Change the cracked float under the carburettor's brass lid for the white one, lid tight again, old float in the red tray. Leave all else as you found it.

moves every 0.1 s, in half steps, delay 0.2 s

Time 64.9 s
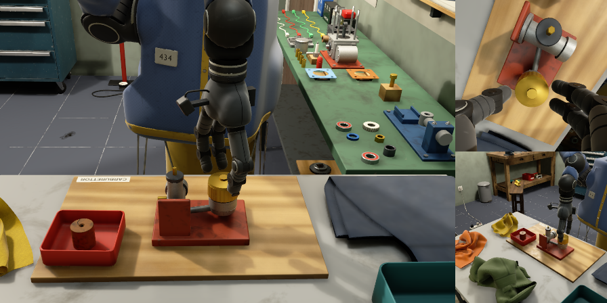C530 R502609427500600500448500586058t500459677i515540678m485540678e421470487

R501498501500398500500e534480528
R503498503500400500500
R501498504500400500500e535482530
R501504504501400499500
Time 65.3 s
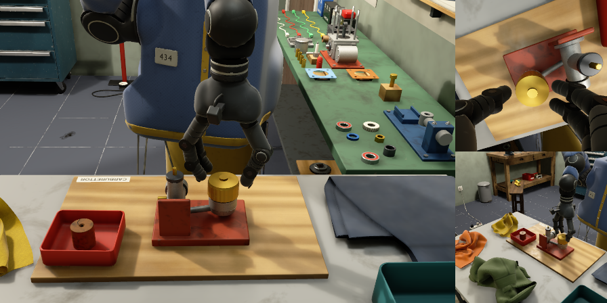C530 R503609427499600500403499524058t500459677i515540678m485540678e429464495

R501510504501400499500t500501500i500499500m500499500e540490523
R499518501500416500500t500506500i500491500m500495500e525500506
R500522503500440500500i500490500e493514476
R501516501500466500500t500506500i500495500m500495500e477518469
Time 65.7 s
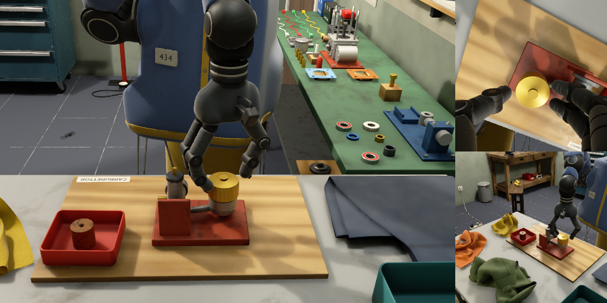C530 R503611428500600500414500450058t500459677i515540678m485540678e438460501

R501506501t500505500i500501500m500495500e486510483
Rt500502500i500499500m500499500e496504493
Rt500511497i500492498m500493498
R501500501t500518494i500484496m500487496
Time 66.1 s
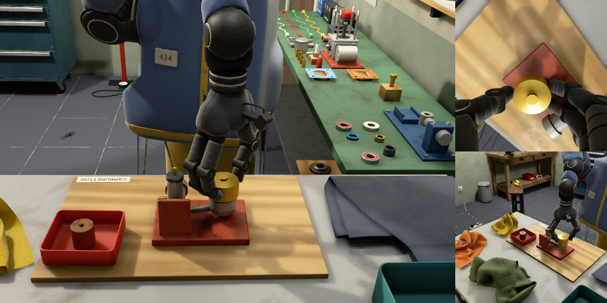C530 R502614428500600500432500426049t500464677i515535678m485535678e436463498

R501500501500512500500t500521493i500482495m500483495e482512482
R501498501500532500500t500519494i500483496m500485496e459522465
R500498500500558500500t500519494m500484496
R501498501500582500500i500483496
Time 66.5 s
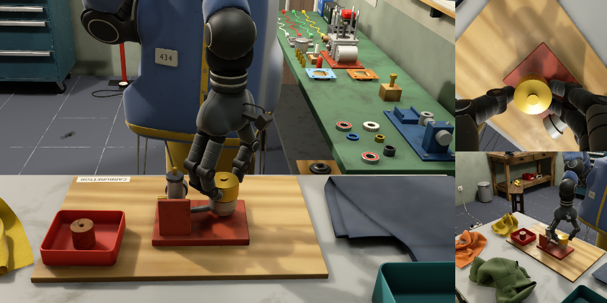C530 R503614428500600500430500429046t500466676i515535678m485535678e434463496

R501498501500596500500m500485497
R503498500500600500500e466526466
R501498501500600500500
R501498501500600500500
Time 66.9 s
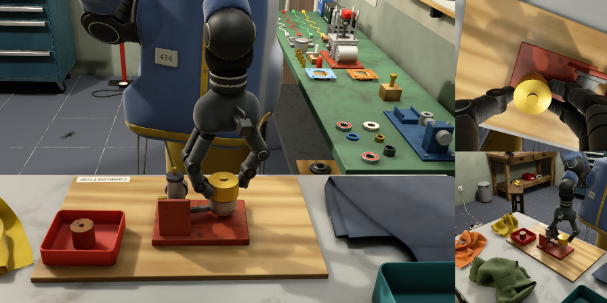C530 R503614427500600500402500479046t500466676i515534678m485534678e425469489

R500498500500598500500e472530466
R500498500500598500500
R501498501499600501500
R500498500500600500500e476532470
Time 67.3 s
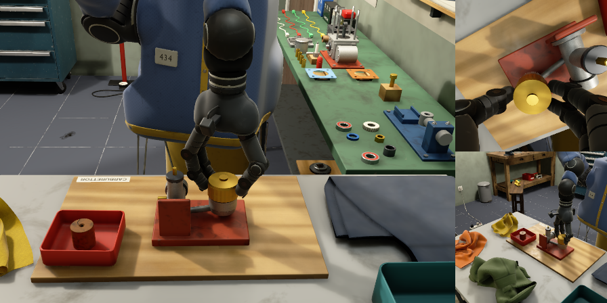C530 R502614427500600500415500552046t500465676i515534678m485534678e418475482

R500498500500600500500
R500498503499598501500
R500498503499600501500e479532473
R500498503500600500500
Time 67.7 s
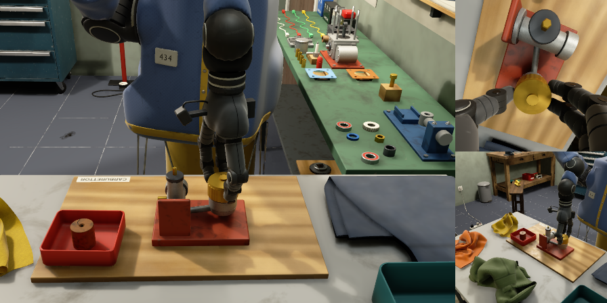C530 R502614427500600500475500597046t500465676i515534678m485534678e412481476

R500498503500598500500e480532475
R500498503500598500500
R500498503499598501500e486532477
R500498503499594501500
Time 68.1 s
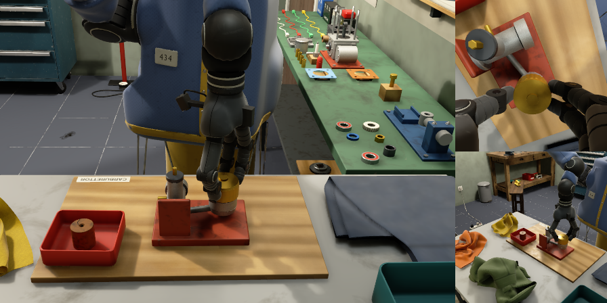C530 R502614427500600500549500587046t500465676i515534678m485534678e407488470

R500498503500586500500e496514490
R500498503501586501500
R501498504500590503500e496520484
R501498504500592500500
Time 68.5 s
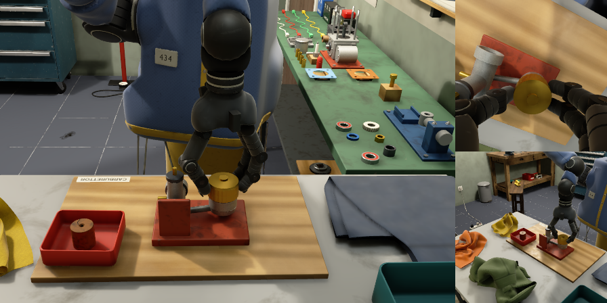C530 R502614427501600500594499533046t500466676i515534678m485534678e403494467

R501498504500594500500e490528482
R501498504501592501500t500518494i500484496m500486496
R503498503500580503500t500518495e503512492
R503498503500564503500t500515496i500487497m500488497e504500499
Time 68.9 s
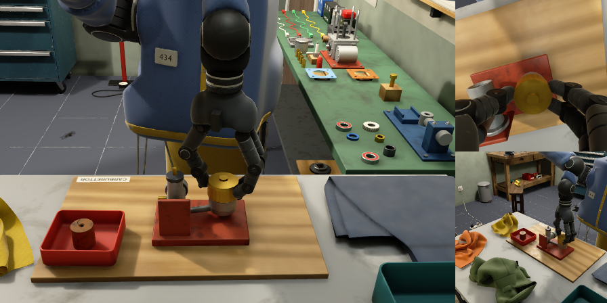C530 R502614428501600500593499464046t500466676i515534678m485534678e401499463

R501498504499536501500t500506499i500495499m500496499
R501496501500512500500t500499500i500501500m500501500
Rt500498500i500502500m500502500
R501496501501498501500t500497500i500503500m500503500
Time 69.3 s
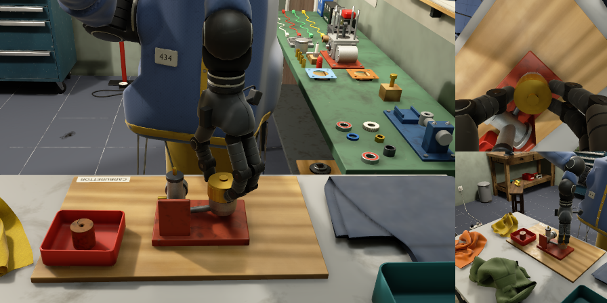C530 R502614428500600500567500425047t500466676i515535678m485535678e401500462

R501488501500484500500t500496500i500503500m500504500
R501480501500464500500t500495500i500504500
R501476501500438500500i500502500e510470521
R503480500500416500500e514462525
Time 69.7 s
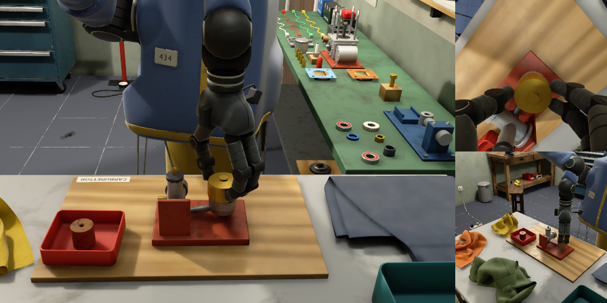C530 R502613428500600500569500428053t500462677i515538678m485538678e401500462

R503486500500406500500e514466523
R503492500500404500500e514472520
R501498499500404500500e514476517
R503498500500402500500
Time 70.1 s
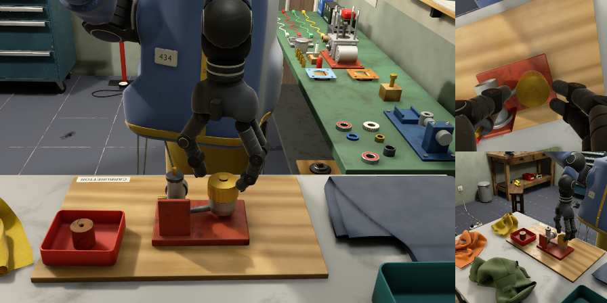C530 R502609428500600500598500479059t500459677i515540678m485540678e403492468

R503498500500404500500e517474520
R503498500500404500500
R504498501500404500500e518474521
R503498500500404500500
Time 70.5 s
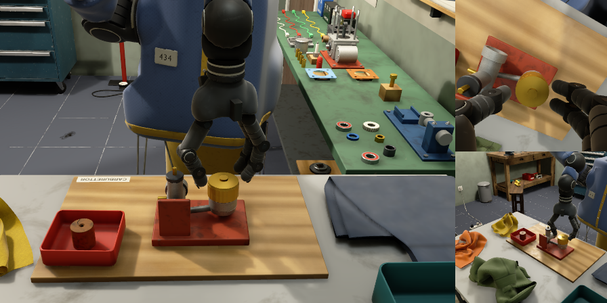C530 R502610427500600501586500551059t500459677i515540678m485540678e407486472

R503498500499404499500e521472524
R504498501499402499500
R503496503500400500500
R503498503500400500500e527474527
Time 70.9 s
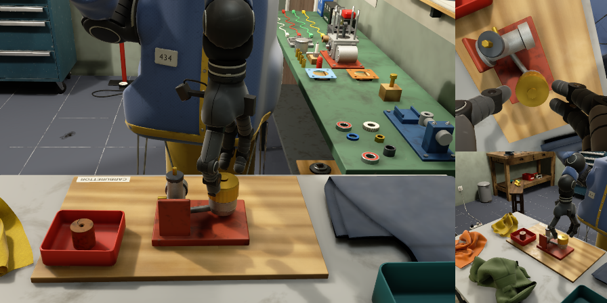C530 R502610427500600500529500596059t500459677i515540678m485540678e411479478

R504498501500398500500
R503498503500398500500
R504498501499398499500e528474528
R503498503499400499500
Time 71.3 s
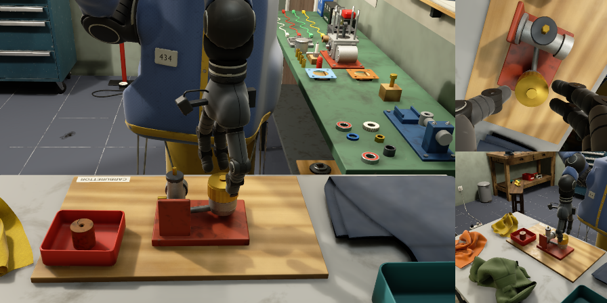C530 R502610427500600501454499589059t500459677i515540678m485540678e418473484

R503496503500400500500
R501496501500398500500e534478531
R503498503500398500500
R501502504500400500500
